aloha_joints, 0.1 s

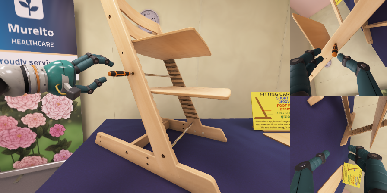R joints 1 91 -14 119 35 -17 51, 485 -388 221, 83 25 -49, 47 15 87, 46, tips 0 -32 145, 12 31 147, -12 32 146. L joints 102 79 -118 121 128 46 -60, 566 177 374, 85 -52 4, 28 39 -87, 38, tips 0 5 144, 12 -51 147, -12 -48 147. Torso joints 485. Base. Head 5 7. Camera 200 9 364, 99 9 -13, 9 -100 0
[1.783, 1.371, -2.056, 2.109, 2.240, 0.808, -1.041, 0.30, 0.000, 0.005, 0.144, 0.012, -0.051, 0.147, -0.012, -0.048, 0.147, 0.017, 1.593, -0.246, 2.075, 0.606, -0.290, 0.894, 0.37, 0.000, -0.032, 0.145, 0.012, 0.031, 0.147, -0.012, 0.032, 0.146, 0.485, 0.000, 0.000, 0.000, 0.094, 0.127]

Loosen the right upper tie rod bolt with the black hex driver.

[1.864, 1.372, -2.140, 2.098, 2.213, 0.800, -1.255, 0.30, 0.000, 0.005, 0.144, 0.012, -0.051, 0.147, -0.012, -0.048, 0.146, 0.009, 1.597, -0.234, 2.078, 0.604, -0.288, 0.898, 0.37, 0.000, -0.032, 0.145, 0.012, 0.031, 0.147, -0.012, 0.031, 0.146, 0.484, 0.000, 0.000, 0.000, 0.092, 0.127]
